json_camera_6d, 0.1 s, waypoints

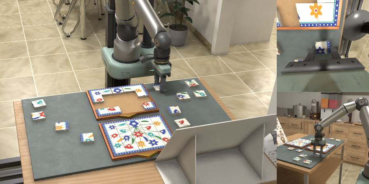R 95 -29 1981, -4 84 53, -37 -51 78, 48. Base. Camera 1069, 5 -84 -54
{"arm": {"position": [0.095, -0.029, 1.981], "rotation": [-0.927, 0.166, -0.336, -0.372, -0.509, 0.776], "gripper": 0.048}, "base": [0.000, 0.000, 0.000]}

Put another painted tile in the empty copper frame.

{"arm": {"position": [0.095, -0.038, 1.975], "rotation": [-0.929, 0.159, -0.333, -0.366, -0.514, 0.776], "gripper": 0.038}, "base": [0.000, -0.001, 0.000]}
